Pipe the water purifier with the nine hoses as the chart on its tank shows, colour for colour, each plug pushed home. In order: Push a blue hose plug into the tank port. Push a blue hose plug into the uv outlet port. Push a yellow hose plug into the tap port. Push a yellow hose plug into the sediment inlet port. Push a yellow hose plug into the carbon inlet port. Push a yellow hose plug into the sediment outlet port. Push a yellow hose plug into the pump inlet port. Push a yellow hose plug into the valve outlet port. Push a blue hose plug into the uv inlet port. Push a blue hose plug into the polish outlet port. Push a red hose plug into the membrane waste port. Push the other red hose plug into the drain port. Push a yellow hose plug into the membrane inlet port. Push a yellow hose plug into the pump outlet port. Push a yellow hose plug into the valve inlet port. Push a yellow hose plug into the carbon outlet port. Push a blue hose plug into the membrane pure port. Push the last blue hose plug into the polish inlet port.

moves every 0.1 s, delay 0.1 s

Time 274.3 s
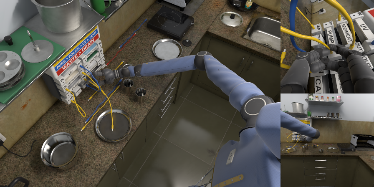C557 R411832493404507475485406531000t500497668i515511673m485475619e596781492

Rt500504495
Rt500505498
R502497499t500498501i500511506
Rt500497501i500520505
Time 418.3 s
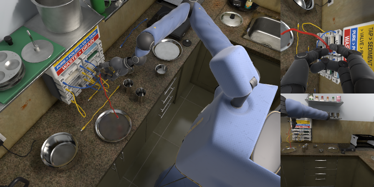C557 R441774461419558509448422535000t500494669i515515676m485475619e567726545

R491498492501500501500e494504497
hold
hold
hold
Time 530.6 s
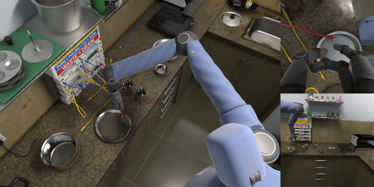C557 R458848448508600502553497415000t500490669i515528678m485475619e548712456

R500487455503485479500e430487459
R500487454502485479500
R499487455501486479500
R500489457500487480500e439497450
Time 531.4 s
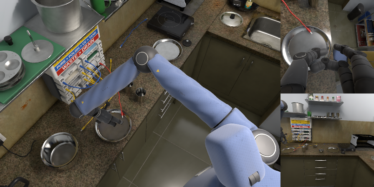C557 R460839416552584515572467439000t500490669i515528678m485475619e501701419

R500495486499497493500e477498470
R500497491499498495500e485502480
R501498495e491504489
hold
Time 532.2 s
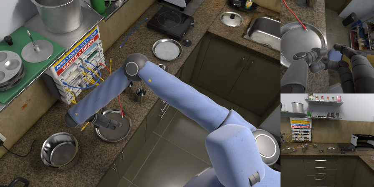C557 R460838412558580516571460442000t500490669i515528678m485475619e495700411

B519489499
B528483499
B535479499
B538477498
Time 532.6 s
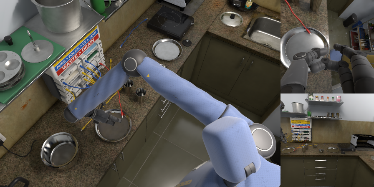C557 R457838425558580516571460442000t500490669i515528678m485475619e492701423

B539477498
B536479498
B531482498
B523486499
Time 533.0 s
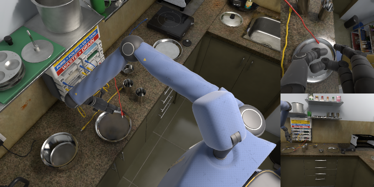C557 R455838443558580515571460441000t500490669i515528678m485475619e490700441

B513492500
hold
hold
hold
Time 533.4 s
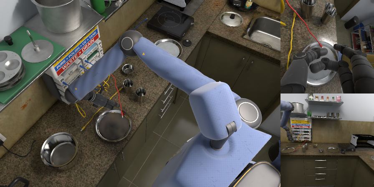C557 R454838446558580515571460441000t500490669i515528678m485475619e489699444

hold
hold
hold
hold
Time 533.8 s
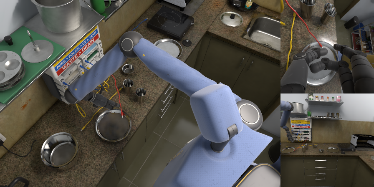C557 R454838446558580515570460441000t500490669i515528678m485475619e489700444

hold
R501494498500500499500
R502494498500499499500e495496492
R502506498500499498500e489498483
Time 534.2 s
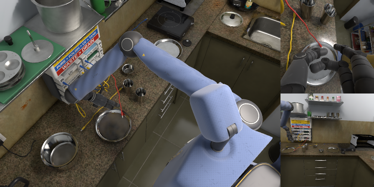C557 R455837446558580516570460442000t500490669i515528678m485475619e489699443

R502522498500499498500e485513482
R502537500500499498500e488528489
R503544502e491539496
R506543503500499500500e494539499
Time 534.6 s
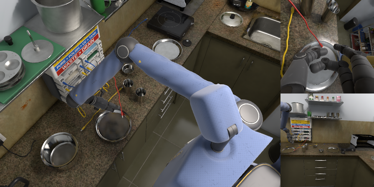C557 R456851447561578516570457442000t500490669i515528678m485475619e484708439

R507537504500499500500e496532499
R507529504e499527502
R506521504e502524506
R505514503e502518506
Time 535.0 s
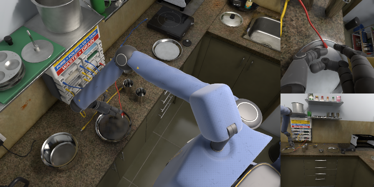C557 R458865449561578516570457443000t500490669i515528678m485475619e484719440

R504509502e501512504
hold
hold
hold
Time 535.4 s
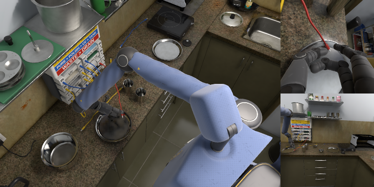C557 R459867450560578516570457443000t500490669i515528678m485475619e485721441

hold
R500499499499499501500
R499499499497498502500
R499499499495497503500
R499499498494496504500
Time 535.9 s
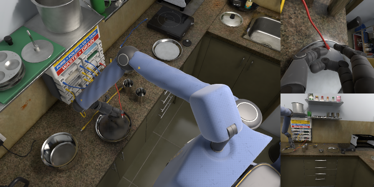C557 R459867450559580515572457446000t500490669i515528678m485475619e486719444

R500499498493496505500
R500499498494496505500
R500499499496497503500
R499499498497499502500
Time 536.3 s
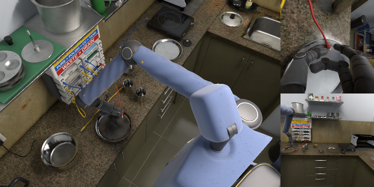C557 R458868449553584511578458454000t500490669i515528678m485475619e491716449

hold
hold
hold
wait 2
R503503500
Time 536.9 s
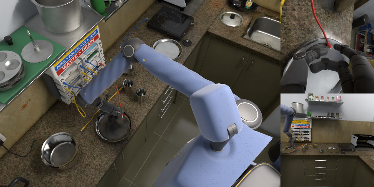C557 R458868449552585510578458455000t500490669i515528678m485475619e492716450

R506507501
R507511501
R506512502
R504511502
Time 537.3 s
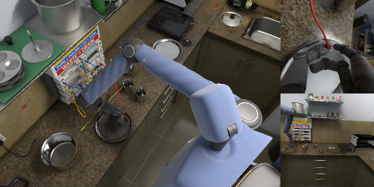C557 R460871450552585510578457455000t500490669i515528678m485475619e492719451

R502506501
R501501499
hold
R500499499
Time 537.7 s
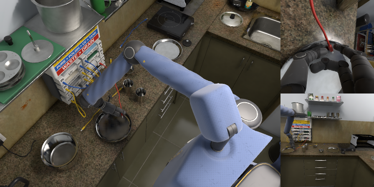C557 R461874451552585510578457455000t500490669i515528678m485475619e493721452

hold
Ri500488500
Rt500500499i500484498
Ri500484498
Rt500499500i500482496
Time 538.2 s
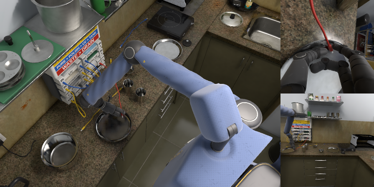C557 R461874451552585510578457455000t500490669i515518677m485475619e493721452

Rt500500501i500482495
Rt500503496i500481493
Ri500480491
Ri500479489
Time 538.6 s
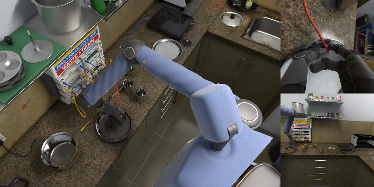C557 R461874451552585510578458455000t500487669i515510676m485475619e493721452

Rt500508495i500479489
Rt500512493i500479488
Rt500516491i500479488
hold
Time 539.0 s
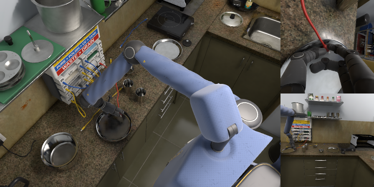C557 R461874451552585510578458455000t500486669i515508675m485475619e493721452

hold
hold
hold
R499494498
R498488498501501501500
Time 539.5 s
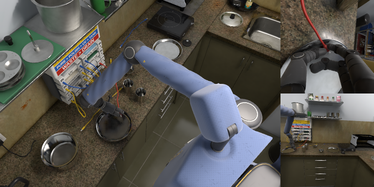C557 R461874451552585510578458455000t500487669i515508675m485475619e493720452

R495479497502504503500
R494471496504507505500
R495466495507512508500
R496464494509517510500e522471520
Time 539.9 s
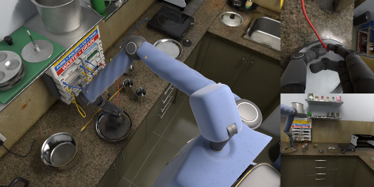C557 R459865450548587510577464447000t500487669i515508675m485475619e498711457

R498466494509521512500
R498470493509522513500
R500474494508522513500
R500476494507523513500
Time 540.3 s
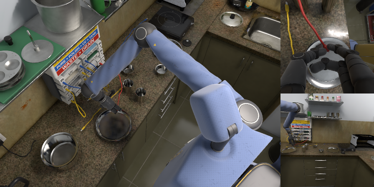C557 R457852448534593510562486423000t500487669i515508675m485475619e510701467

R499478495506523513500
R498481495505523513500
R496483497504523513500e529496520
R494485499503524513500e527498518
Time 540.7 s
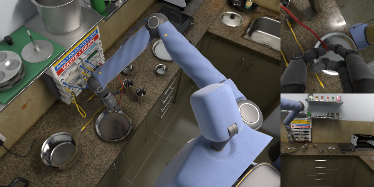C557 R456843446519598510534503406000t500487669i515508675m485475619e523697476

R491487500502524513500
R489490501502524513500
R486493503501524514500
R484495505500524514500
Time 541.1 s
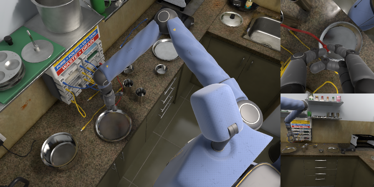C557 R452839447503600509498509400000t500487669i515508675m485475619e533699483

R482497507499523513500e521513514
R479499508498524513500e518515512
R477502509497524513500e518518512
R474504510496523514500
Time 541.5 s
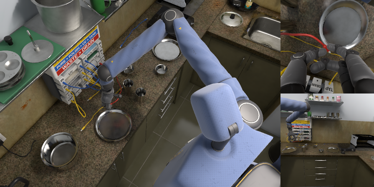C557 R443838451488599508463503407000t500487669i515507675m485475619e540704488

R472505513495523514500
R471507513494523514500
R468508515494523513500
R466508516493522513500e508529505
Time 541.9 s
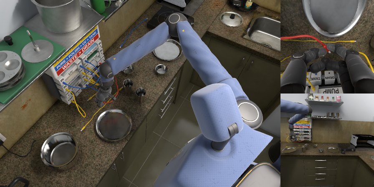C557 R431841457472596507435487425000t500487669i515507675m485475619e546716491

R464508517492520513500
R462507519492519513500
R464505519493516510500e501526501
R467504517495512508500e494519497
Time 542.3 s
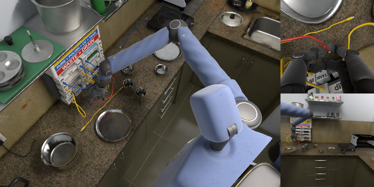C557 R415844465459591507420467450000t500487669i515507675m485475619e546726492

R471502514497507506500
R478502511498504504500
R484498508
R490499504
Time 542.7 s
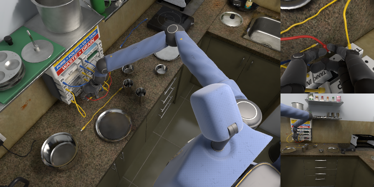C557 R405845472453588507418459460000t500487669i515507675m485475619e544730491

R495499501
hold
hold
hold
